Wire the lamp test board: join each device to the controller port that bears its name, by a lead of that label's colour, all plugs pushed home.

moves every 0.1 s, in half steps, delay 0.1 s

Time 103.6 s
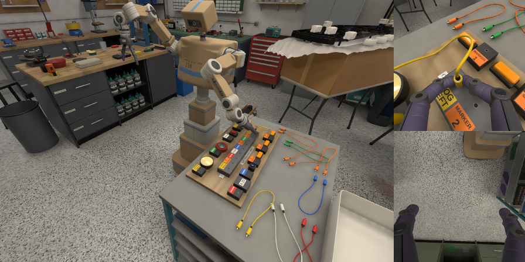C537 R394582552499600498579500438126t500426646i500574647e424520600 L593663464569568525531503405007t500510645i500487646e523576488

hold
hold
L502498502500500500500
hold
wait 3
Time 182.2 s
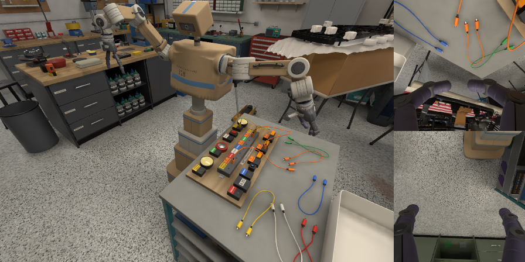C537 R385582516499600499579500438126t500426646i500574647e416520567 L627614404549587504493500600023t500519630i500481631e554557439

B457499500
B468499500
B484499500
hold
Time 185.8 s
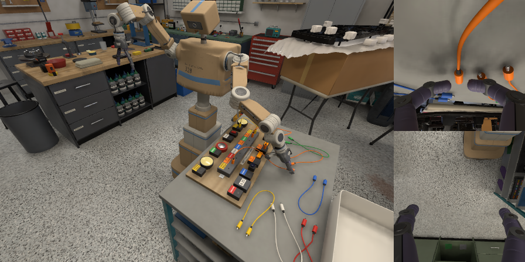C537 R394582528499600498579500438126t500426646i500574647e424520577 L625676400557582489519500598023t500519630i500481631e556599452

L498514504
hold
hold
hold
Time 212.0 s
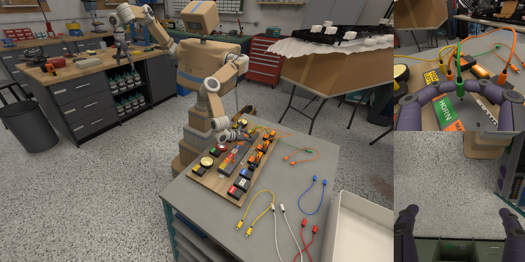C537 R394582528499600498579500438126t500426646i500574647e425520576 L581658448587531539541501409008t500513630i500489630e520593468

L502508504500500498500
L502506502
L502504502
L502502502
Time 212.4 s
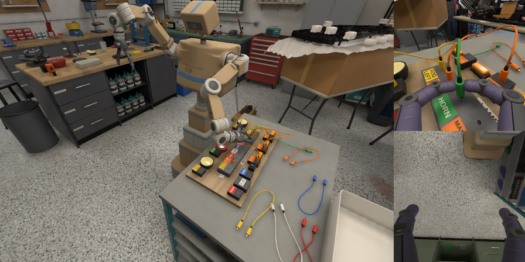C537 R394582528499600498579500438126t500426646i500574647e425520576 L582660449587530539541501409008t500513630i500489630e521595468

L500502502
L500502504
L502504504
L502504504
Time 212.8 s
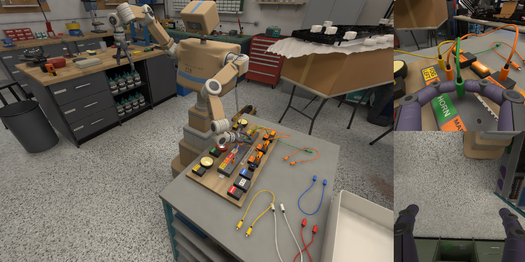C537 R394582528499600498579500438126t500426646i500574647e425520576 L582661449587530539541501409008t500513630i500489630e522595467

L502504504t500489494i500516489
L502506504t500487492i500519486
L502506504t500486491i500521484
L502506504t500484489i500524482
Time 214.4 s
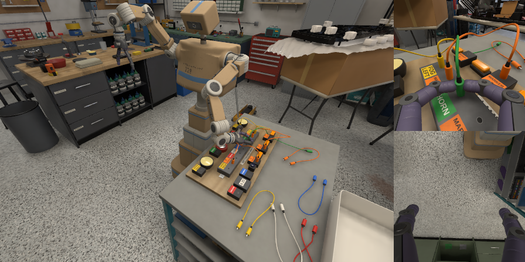C537 R394582528499600498579500438126t500426646i500574647e425520576 L582663449587530539541500409007t500513629i500489629e522596467

L500512504
L500512504
L500516504
L500520504
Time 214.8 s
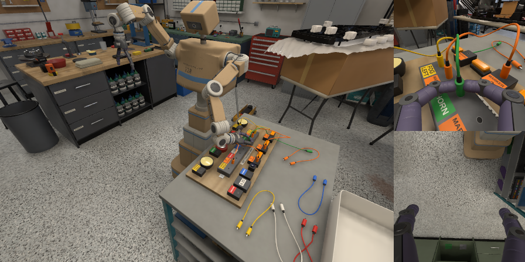C537 R394582528499600498579500438126t500426646i500574647e424520576 L582663449587529539541500409007t500512629i500489629e523597466

L500522504
L502498502500500502500
L500496502
hold
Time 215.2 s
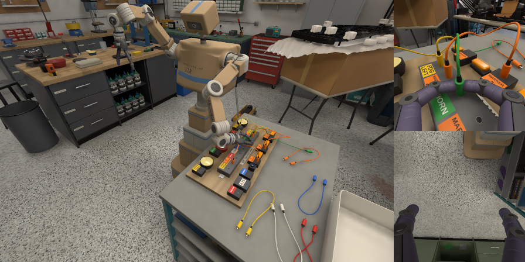C537 R394582528499600498579500438126t500426646i500574647e424520576 L582664448587530539541500409007t500512629i500489630e524597466

hold
hold
hold
L498498504502502502500
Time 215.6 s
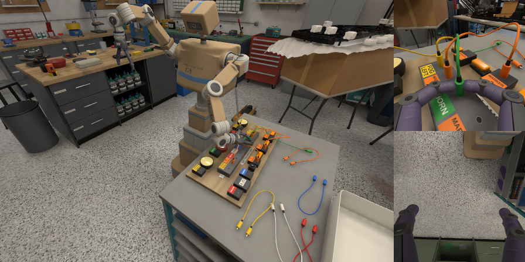C537 R394582528499600498579500438126t500426646i500574647e425520576 L582664448587530539541500409007t500512629i500489630e523597466

Le494494505
hold
Le490488505
hold
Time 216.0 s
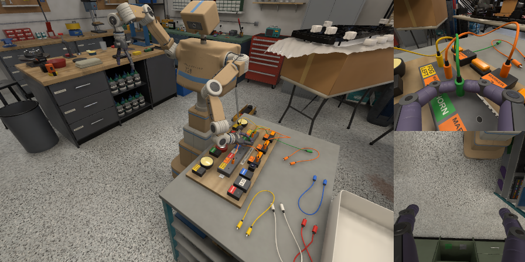C537 R394582528499600498579500438126t500426646i500574647e424520576 L582664448587530539540502409007t500512629i500489629e522596467

Le494490503
hold
Lt500489493i500517489
Lt500499499i500502499
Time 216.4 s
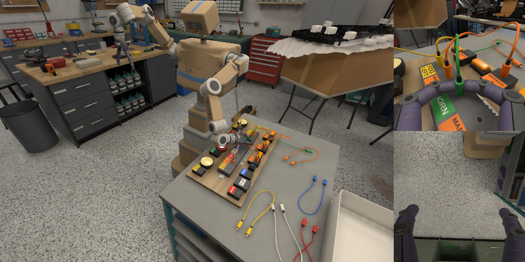C537 R394582528499600498579500438126t500426646i500574647e424520576 L582664448587530539540502409007t500512629i500489630e521594468

Lt500502500i500499500
Lt500504500i500496500
Lt500506500i500493500
Lt500506500i500493500
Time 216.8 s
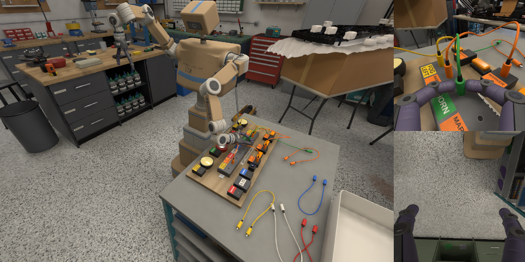C537 R394582528499600498579500438126t500426646i500574647e424520576 L582664449587530539540502408013t500516629i500487630e520594468

Lt500503501i500495501
hold
Lt500499500
L500498502t500499500
hold
L498496502
L488490497
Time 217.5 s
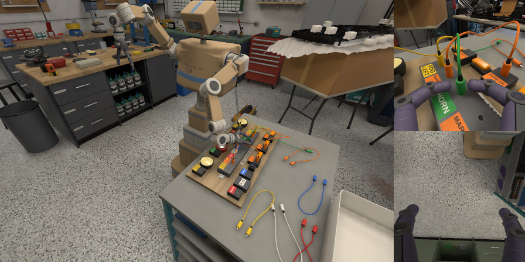C537 R394582528499600498579500438126t500426646i500574647e424520576 L582664449587530539540502408023t500520630i500481631e520594468

L471476489
L458456482498500500500
L454426479492498499500
L464402482482496498500
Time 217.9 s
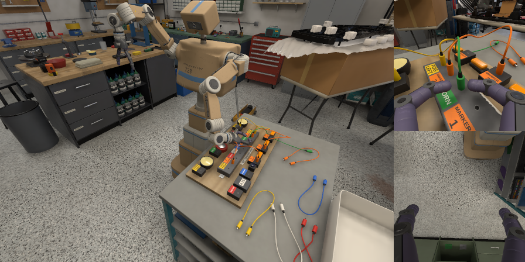C537 R394582528499600498579500438126t500426646i500574647e424520576 L575658446587531538540501408023t500520630i500481631e518587469

L485390487468494497500
L505384493455490497500e473402535
L524386500449488495500e482400536
L546396499445486496500
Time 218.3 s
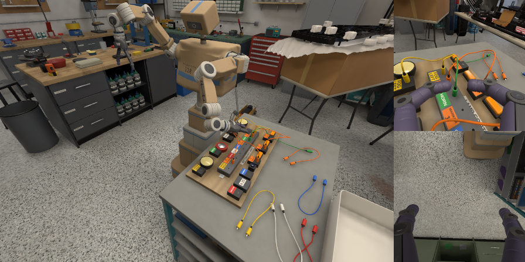C537 R394582528499600498579500438126t500426646i500574647e424520576 L573636443586538534545477414023t500520630i500481631e512567475

L572410497439482496500
L594434494437480496500
L606460493438478498500
L612478493436476501500
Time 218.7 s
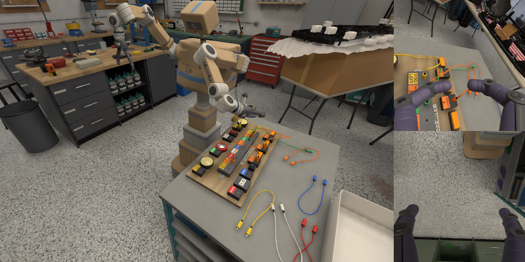C537 R394582528499600498579500438126t500426646i500574647e425520576 L585621442583549527553447434023t500520630i500481631e514554478

L616488492434472503500
L614494492436472505500
L614498492436470507500
L612498495437468509500
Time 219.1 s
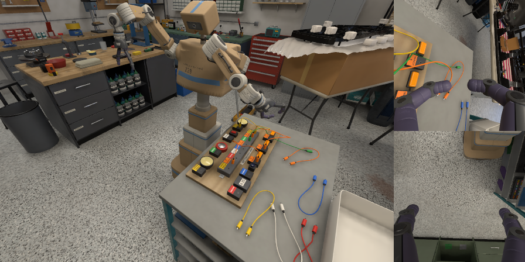C537 R394582528499600498579500438126t500426646i500574647e425520576 L608618440578561518563427475023t500520630i500481631e526544472

L610498493439466510500
L612500493441462512500e612460470
L614508492441460514500e624466475
L610522493443460514500e627480481
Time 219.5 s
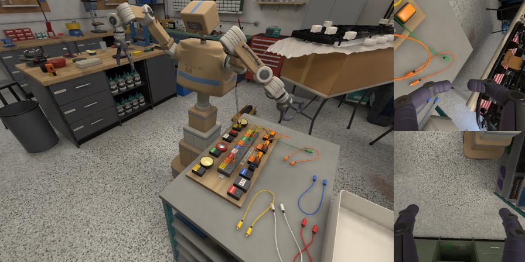C537 R394582528499600498579500438126t500426646i500574647e424520576 L631618438569572508569431524023t500520630i500481631e546535465

L604542493445460516500
L592562495448460517500
L574582496450460519500
L554594496454460519500
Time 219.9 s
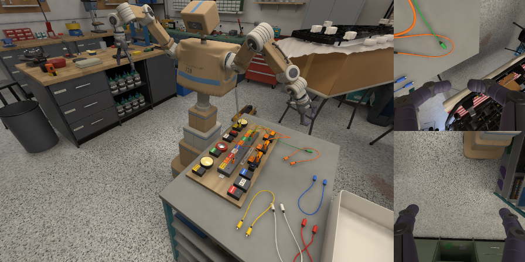C537 R394582528499600498579500438126t500426646i500574647e424520576 L652627436559580498562456565023t500520630i500481631e573534462

L542604498458462518500
L534608499462464520500
L532608501466468520500
L526596501475476515500
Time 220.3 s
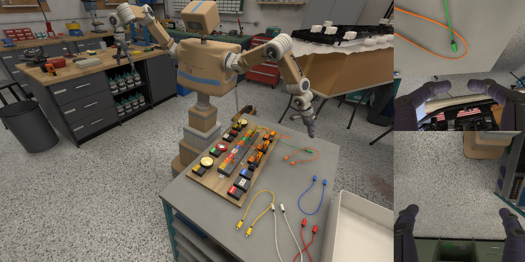C537 R394582528499600498579500438126t500426646i500574647e424520576 L661649435550586489544486589023t500520630i500481631e595544460

L520576500487488507500
L514550501
L506520501
hold
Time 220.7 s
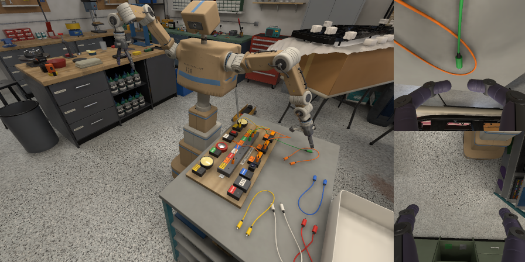C537 R394582528499600498579500438126t500426646i500574647e424520576 L666665435546588484534499594023t500520630i500481631e606556461

L498496502500500500500
hold
hold
hold
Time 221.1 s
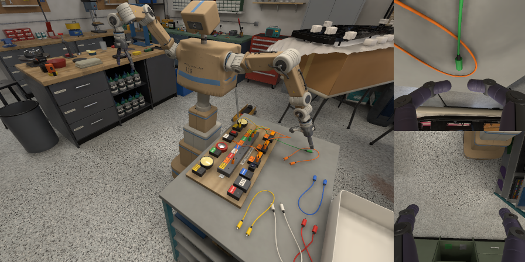C537 R394582528499600498579500438126t500426646i500574647e424520576 L666666435546588485534499594023t500520630i500481631e607557461

L512516499
L520534496498500500500
L522544498498498498500
L516540498
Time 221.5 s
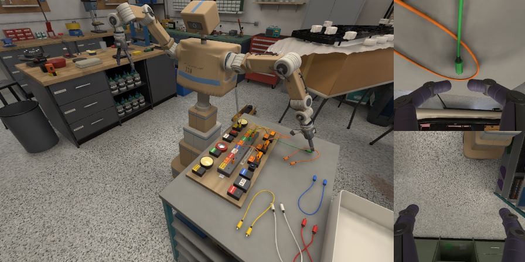C537 R394582528499600498579500438126t500426646i500574647e424520576 L668671434546588484534499594023t500520630i500481631e609561461

L510534499498500500500e527536513
L502526502498500500500
L487516507
L477508510
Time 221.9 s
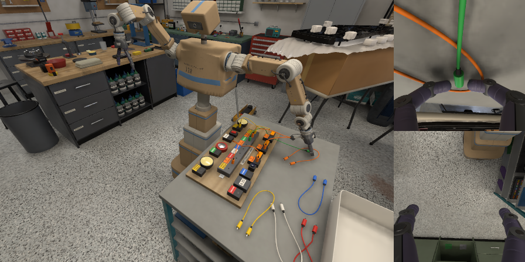C537 R394582528499600498579500438126t500426646i500574647e424520576 L670679434546587484533500594023t500520630i500481631e614568463

L481502508
L490500505
hold
hold
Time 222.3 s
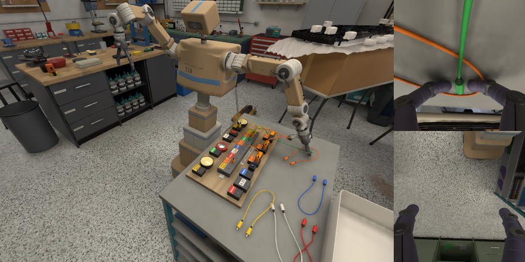C537 R394582528499600498579500438126t500426646i500574647e424520576 L667679434547587484533500594022t500519630i500481630e614568463

Lt500496500i500505500
hold
hold
Lt500497501i500504501
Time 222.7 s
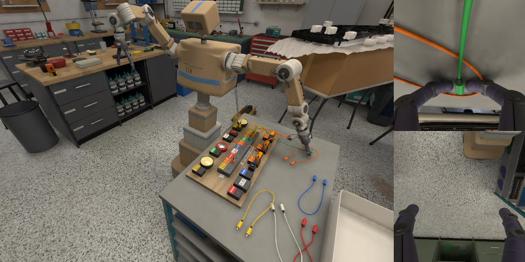C537 R394582528499600498579500438126t500426646i500574647e424520576 L667680434546587484533500594014t500516629i500485630e614568463

Li500504501
Lt500497501i500504501
Lt500498498i500506497
Lt500489493i500518488
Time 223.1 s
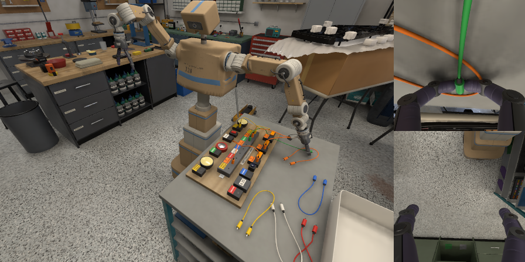C537 R394582528499600498579500438126t500426646i500574647e424520576 L667679435546587484533500594011t500514630i500487631e614568463

Lt500482488i500528479
Lt500481487i500529478
L498486504
L500468502t500481487
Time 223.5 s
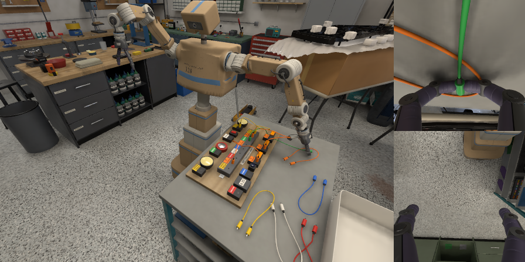C537 R394582528499600498579500438126t500426646i500574647e424520576 L667679435546587484533500594008t500513629i500489630e614568463

L502448502i500528479
L500434502t500485490i500523483
L498426502t500488493i500519488
L500418502t500491495i500515491
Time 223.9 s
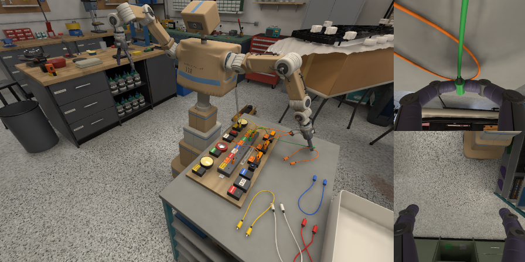C537 R394582528499600498579500438126t500426646i500574647e424520576 L667669434546587484533500594008t500513629i500489630e610561461

L500418504
L500422504t500489494i500517490
L500440504t500490494i500515491
L500470502
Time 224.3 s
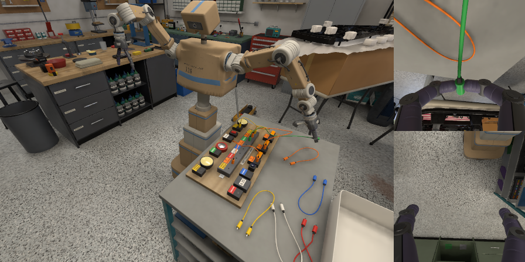C537 R394582528499600498579500438126t500426646i500574647e424520576 L667652435546587484533500594008t500513630i500489630e603547462

hold
hold
L500496502
hold
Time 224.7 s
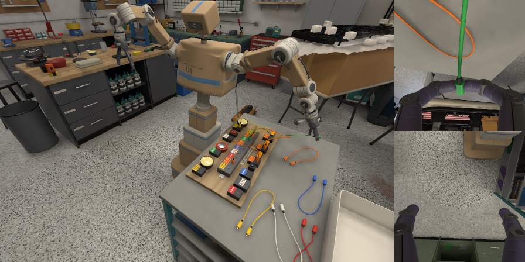C537 R394582528499600498579500438126t500426646i500574647e424520576 L667652434546587484533500594008t500513630i500489630e603547463

hold
hold
hold
hold
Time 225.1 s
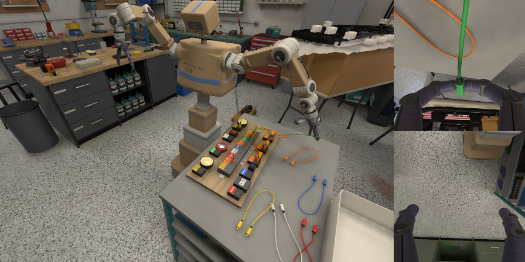C537 R394582528499600498579500438126t500426646i500574647e424520576 L667652434546587484533500594008t500513630i500489630e602547463

hold
hold
hold
hold
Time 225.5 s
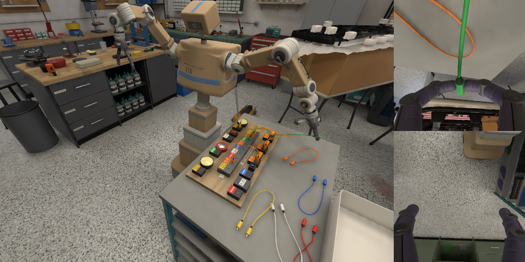C537 R394582528499600498579500438126t500426646i500574647e424520576 L667652434546587484533500594008t500513630i500489630e602547463

B504497500
B512493500
B521488500
B528483500
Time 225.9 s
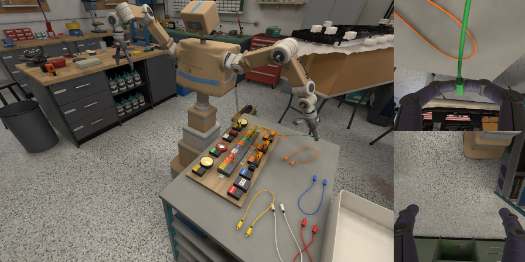C537 R391581527498600498579500438126t500426646i500574647e422520575 L665652433546587484533500594008t500513630i500489630e600547462

B534479500
B540476500
B544474500
B546473501
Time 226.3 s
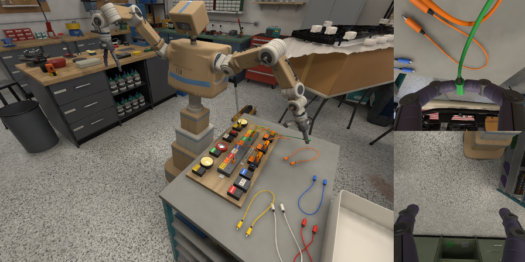C537 R374582520499600498579500438126t500426646i500574647e407521569 L648652427546587484533500594008t500513630i500489630e585546456

B546473501
B545473500
L500496504 B541475500
B536478500
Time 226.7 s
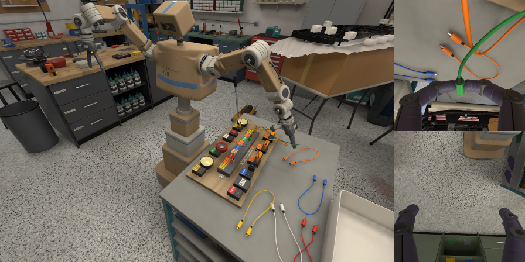C537 R354582512499600498579500438126t500426646i500574647e387520561 L627652419546587484533500594008t500513630i500489630e565547448

B531482500
B523487500
B514491500
hold
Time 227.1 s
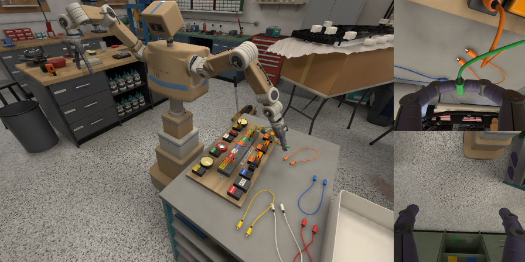C537 R341582507499600498579500438126t500426646i500574647e373520556 L615652414546587484533500594008t500513630i500489631e551547443

hold
hold
hold
hold
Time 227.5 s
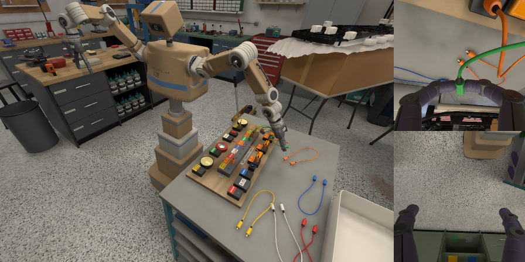C537 R341581507498600498579500438126t500426646i500574647e371520555 L615652414546587484533500594008t500513630i500489631e550547442

hold
hold
hold
hold
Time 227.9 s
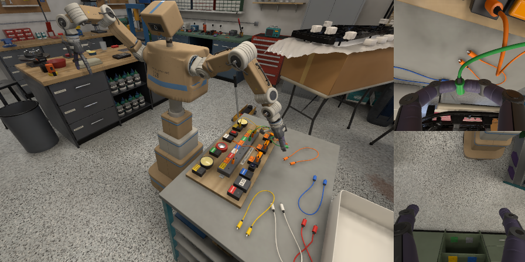C537 R341582507499600498579500438126t500426646i500574647e371520555 L614652414546587484533500594008t500513630i500489631e549547442

hold
hold
hold
L498492504502502500500
L492468505510510495500
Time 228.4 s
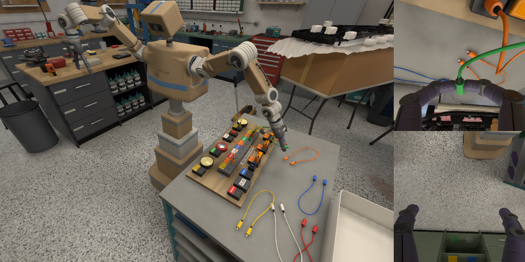C537 R341582507499600498579500438126t500426646i500574647e371520555 L614652414546587484533500594008t500513630i500489631e549547442

L483444506519522488500
L466428505529532485500
L453428509536538482500
L441438510540540482500t500489494i500517490
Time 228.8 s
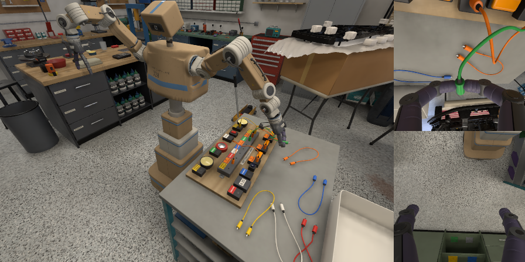C537 R341582507498600498579500438126t500426646i500574647e371520555 L610641415551585489548483586008t500513630i500489630e536539440

L433456513541540484500t500487492i500520487
L431472513543540486500t500485490i500522484
L427480514545540485500t500484489i500525482
L429488513545538487500t500482487i500527479
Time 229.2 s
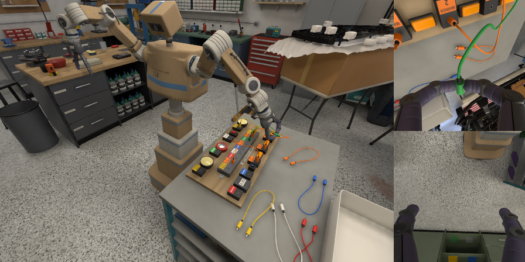C537 R341582507498600498579500438126t500426646i500574647e371520555 L598633417558581496564457563008t500513630i500489630e520537439

L431492513545536489500t500484489i500525482
L433496513547536489500t500486490i500522484e418522502
L433498513547534491500t500489493i500518489e420526506
L431498513548534493500t500491495i500515491e421528510
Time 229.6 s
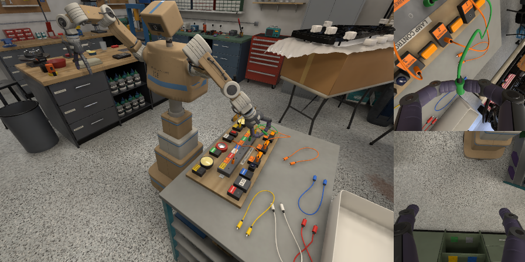C537 R341582507498600498579500438126t500426646i500574647e371520555 L582632419566575506572434521008t500513630i500489630e496542439

L433498511548532495500e425530514
L433498511550532495500e429532517
L433500511552532495500e434532521
L435498513552530497500e440530522
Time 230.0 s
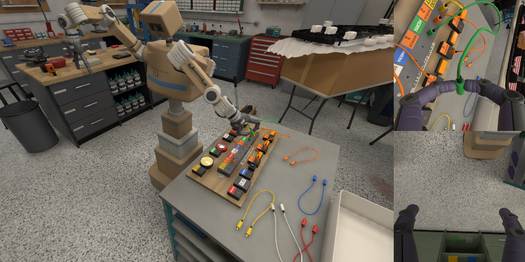C537 R341582507499600498579500438126t500426646i500574647e371520555 L570632421571569514570430485008t500513630i500489631e485547441

L433498513552528499500
L431502513552528501500
L431506511552526501500t500488492i500518488
L431514511553524503500t500490494i500515491
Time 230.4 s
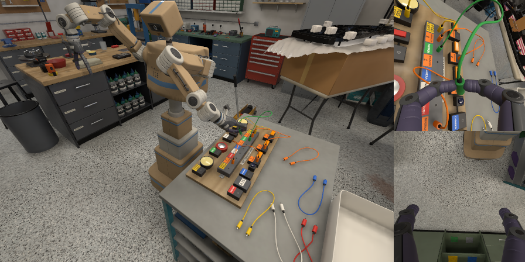C537 R341582507499600498579500438126t500426646i500574647e371520555 L555632423576561523562443446008t500513630i500489631e472553446

L431524511555524504500t500489493i500517489
L437540512555522504500t500487492i500520487
L443556512555520504500t500490494i500515491
L457576508553518507500
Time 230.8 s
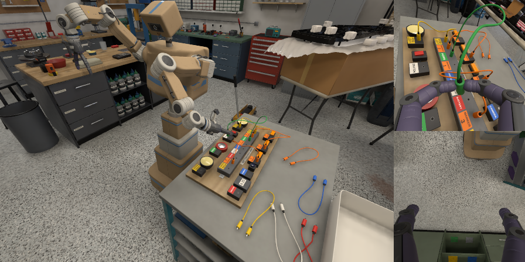C537 R341582507499600498579500438126t500426646i500574647e371520555 L541637426580552531550471419008t500513630i500489631e465562450

L468588505551518509500
L484580504533510507500t500489493i500517489
L492560503510504503500t500487492i500520487
L498532504t500485490i500522484
